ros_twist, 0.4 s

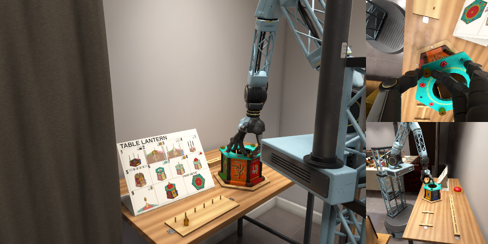R 470 98 975, 5 3 -100, 85 52 6, 18, tips 0 -22 175, 30 96 176, 0 19 177, -30 94 176. Base. Camera -551 699 1377, 94 -26 -21, -27 -96 -2

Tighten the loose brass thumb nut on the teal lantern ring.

twist: {linear: {x: 0.000, y: 0.000, z: 0.000}, angular: {x: 0.00, y: 0.00, z: -0.66}}
gripper: {position: 0.003}
thumb: {thumb_x: 0.000, thumb_y: 0.000, thumb_z: 0.000}
index: {index_x: 0.000, index_y: -0.004, index_z: 0.002}
middle: {middle_x: 0.000, middle_y: 0.000, middle_z: 0.000}
ring: {ring_x: 0.000, ring_y: 0.000, ring_z: 0.000}
cmd_vel: {linear: {x: 0.000, y: 0.000}, angular: {z: 0.000}}
